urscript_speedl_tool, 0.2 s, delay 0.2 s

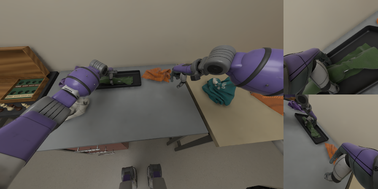R 180 379 344, 0 100 0, -50 0 87, 19, tips 15 23 124, 15 71 125, 6 44 75, -10 40 66. L -220 522 505, 0 100 0, 9 0 -100, 66, tips 15 -6 124, 21 -87 125, 4 -88 125, -12 -88 122. Base. Head -5 55. Camera 1342, 0 82 57, 100 0 0

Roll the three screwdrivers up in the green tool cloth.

speedl(in_tool([0.000, 0.000, 0.000, 0.00, 0.00, 0.00]), a=5) # right
rq_move(204) # right
set_thumb([0.000, 0.000, 0.000]) # right
set_index([0.000, 0.000, 0.000]) # right
set_middle([0.000, 0.000, 0.000]) # right
set_ring([0.000, 0.000, 0.000]) # right
speedl(in_tool([0.000, 0.000, 0.000, 0.00, 0.00, 0.00]), a=5) # left
rq_move(113) # left
set_thumb([0.000, -0.011, 0.000]) # left
set_index([0.000, 0.013, 0.000]) # left
set_middle([0.000, 0.013, 0.000]) # left
set_ring([0.000, 0.013, 0.000]) # left
set_base([0.000, 0.000, 0.00])
set_head([0.00, 0.00])
